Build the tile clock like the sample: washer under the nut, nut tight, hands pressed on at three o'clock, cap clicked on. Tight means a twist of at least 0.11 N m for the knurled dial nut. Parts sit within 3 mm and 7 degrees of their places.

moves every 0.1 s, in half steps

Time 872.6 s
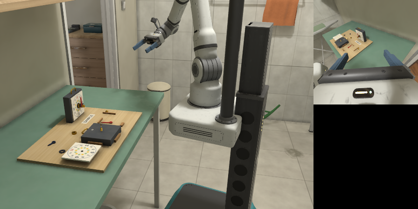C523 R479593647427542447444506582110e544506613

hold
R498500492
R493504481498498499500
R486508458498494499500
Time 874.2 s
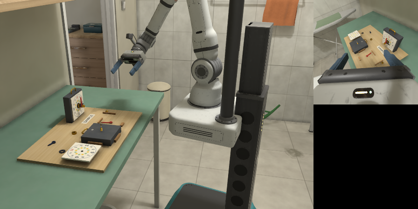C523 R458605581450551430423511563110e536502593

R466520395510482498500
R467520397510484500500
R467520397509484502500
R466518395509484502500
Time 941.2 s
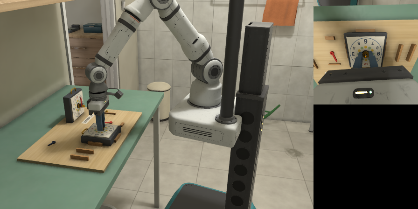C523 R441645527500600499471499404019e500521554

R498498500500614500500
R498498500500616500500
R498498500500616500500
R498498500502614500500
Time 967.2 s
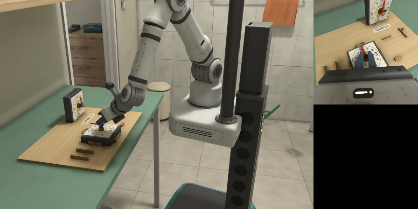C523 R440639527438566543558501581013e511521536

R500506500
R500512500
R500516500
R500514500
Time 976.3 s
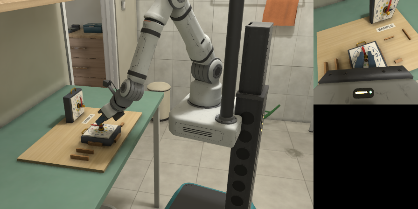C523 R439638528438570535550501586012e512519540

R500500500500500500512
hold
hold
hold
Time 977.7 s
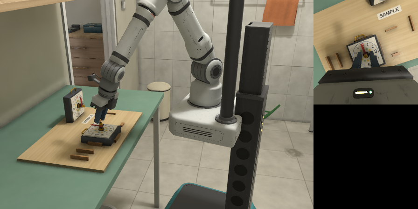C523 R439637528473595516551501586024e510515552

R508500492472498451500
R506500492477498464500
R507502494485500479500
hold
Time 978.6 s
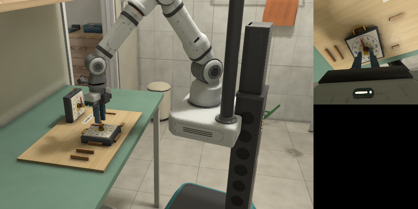C523 R441637527499600499550501587020e504517556

hold
hold
hold
R500502500
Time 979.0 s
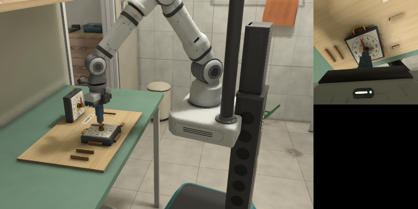C523 R441637527499600499550501586000e504517556

R502506500
R502512500
R502516500
R500522500
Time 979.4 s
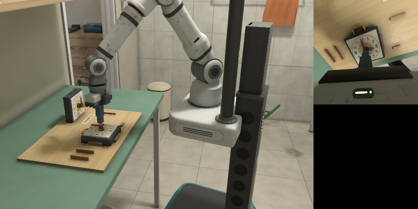C523 R441638527499600499550502586000e504517556

R500526500
R500530500501500498500
hold
R500524500
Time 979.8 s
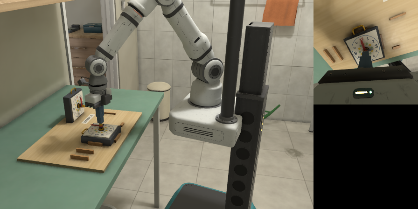C523 R441638527499600499550501586000e503518556

R500512500
R500502500
R500496500
R500494500
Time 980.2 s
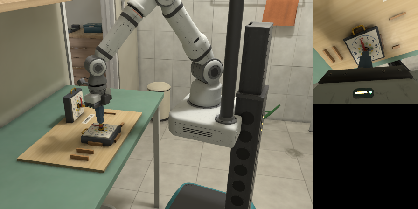C523 R441638527500600499550501586000e504518556

R500494500
hold
hold
R502486500500500500540
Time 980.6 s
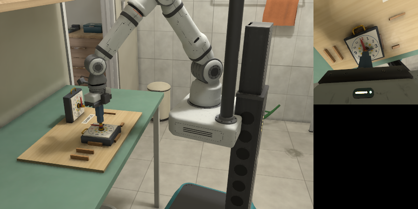C523 R441637527500600499550501586000e504517556

R504472499501500504540
R504452499511500518540
R504440499523500536540
R505440497531500552540
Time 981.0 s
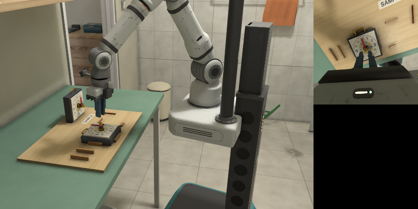C523 R441629527487599507550500586019e512512557

R509452496535500559540
R514464490535500561540
R518470488535500559533
R523476484529500553500
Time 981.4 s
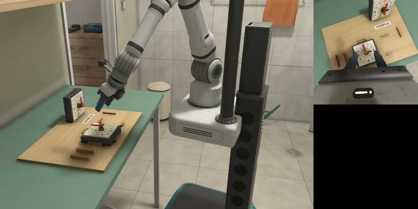C523 R445620525449581530550500586055e524509552

R526484481522500542500
R521492485514500525500
R512498491507500511500
R506500499
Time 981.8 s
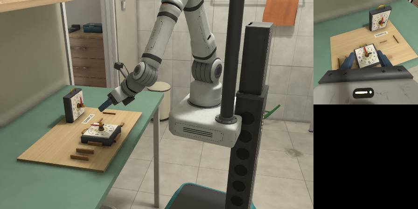C523 R449618522434565538550501587070e527510546

hold
R500500500500500500500
hold
hold
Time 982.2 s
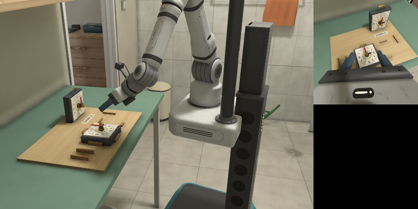C523 R449618522434564538550501586070e527510546

hold
hold
hold
hold
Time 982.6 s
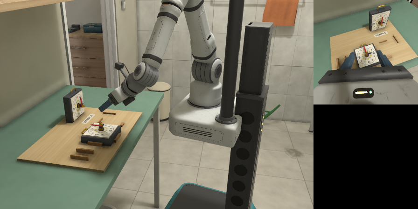C523 R449618522434565538550501586070e527510546

done
